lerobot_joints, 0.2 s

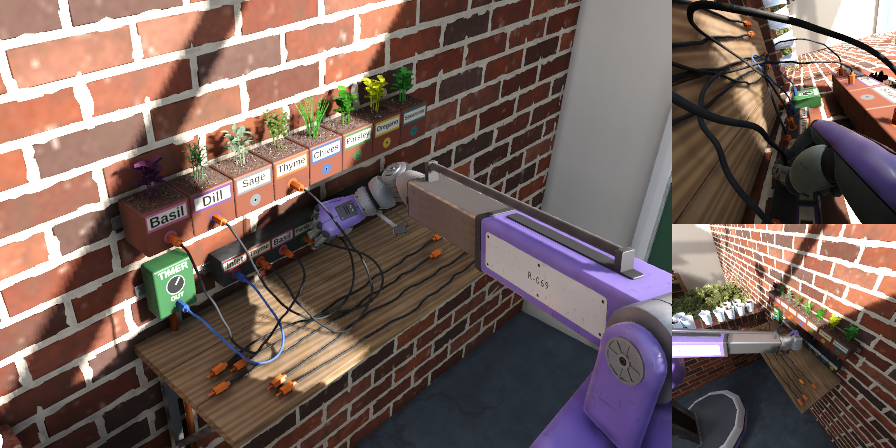R joints 24 79 225 60 -70 -135, 808 -159 86, 61 6 -79, 11 98 17, 0, tips 20 48 122, 21 58 122, 6 34 73, -8 29 64, -17 31 57. Torso joints 709. Base. Camera -41 696 878, 58 -62 -53, -73 -68 0
{"j1.pos": 24.2, "j2.pos": 79.1, "j3.pos": 224.7, "j4.pos": 60.0, "j5.pos": -69.9, "j6.pos": -135.1, "grip.pos": 0, "thumb_x.pos": 19.5, "thumb_y.pos": 48.5, "thumb_z.pos": 121.6, "index_x.pos": 20.9, "index_y.pos": 57.8, "index_z.pos": 121.7, "middle_x.pos": 6.4, "middle_y.pos": 33.6, "middle_z.pos": 72.8, "ring_x.pos": -7.7, "ring_y.pos": 28.8, "ring_z.pos": 64.5, "little_x.pos": -17.4, "little_y.pos": 31.1, "little_z.pos": 56.9, "t1.pos": 709.1, "forward.pos": 0.0, "left.pos": 0.0, "turn_left.pos": 0.0}

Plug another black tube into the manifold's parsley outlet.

{"j1.pos": 24.3, "j2.pos": 79.4, "j3.pos": 223.1, "j4.pos": 60.1, "j5.pos": -70.1, "j6.pos": -134.7, "grip.pos": 0, "thumb_x.pos": 14.9, "thumb_y.pos": 32.0, "thumb_z.pos": 121.6, "index_x.pos": 16.4, "index_y.pos": 63.5, "index_z.pos": 122.2, "middle_x.pos": 6.4, "middle_y.pos": 35.1, "middle_z.pos": 82.5, "ring_x.pos": -8.7, "ring_y.pos": 30.2, "ring_z.pos": 73.3, "little_x.pos": -17.3, "little_y.pos": 31.1, "little_z.pos": 65.0, "t1.pos": 709.6, "forward.pos": 0.0, "left.pos": 0.0, "turn_left.pos": 0.0}
